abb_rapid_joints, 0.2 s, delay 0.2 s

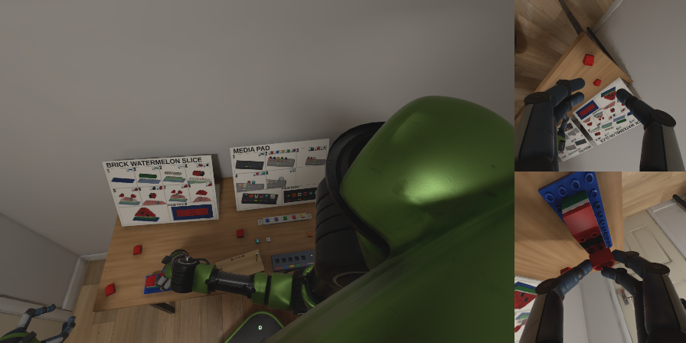R joints -37 -7 95 -33 -57 -68, 467 53 943, 33 54 -78, -68 70 20, 16, tips 0 -18 145, 12 24 147, -12 8 142. L joints 32 -10 106 61 -50 143, 524 310 1044, 49 -42 -77, 87 19 45, 45, tips 0 32 145, 12 -30 147, -12 -31 147. Torso joints 816. Base. Camera 88 -50 1815, 45 -42 -79, -68 -74 0
T_ROB_R: MoveAbsJ [-37.5,-7.0,94.8,-32.7,-56.6,-68.4], vmax, fine, tool0;
T_ROB_R: g_MoveTo 16.4;
T_ROB_R: Set_thumb [0.0,-17.8,144.7];
T_ROB_R: Set_index [11.5,23.8,147.0];
T_ROB_R: Set_middle [-11.5,7.6,142.3];
T_ROB_L: MoveAbsJ [31.9,-9.5,106.2,60.7,-49.5,143.3], vmax, fine, tool0;
T_ROB_L: g_MoveTo 44.9;
T_ROB_L: Set_thumb [0.0,31.6,145.3];
T_ROB_L: Set_index [11.5,-30.0,146.7];
T_ROB_L: Set_middle [-11.5,-30.7,147.0];
Set_torso [815.9];
Set_base [0.0,0.0,0.0];

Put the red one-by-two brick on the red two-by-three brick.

T_ROB_R: MoveAbsJ [-37.2,-7.0,94.7,-32.4,-56.2,-69.0], vmax, fine, tool0;
T_ROB_R: g_MoveTo 1.4;
T_ROB_R: Set_thumb [0.0,-9.0,141.8];
T_ROB_R: Set_index [11.5,5.6,140.9];
T_ROB_R: Set_middle [-11.5,8.4,143.4];
T_ROB_L: Set_thumb [0.0,32.2,145.4];
T_ROB_L: Set_index [11.5,-30.0,147.0];
T_ROB_L: Set_middle [-11.5,-30.8,146.9];
Set_base [0.1,0.0,0.0];
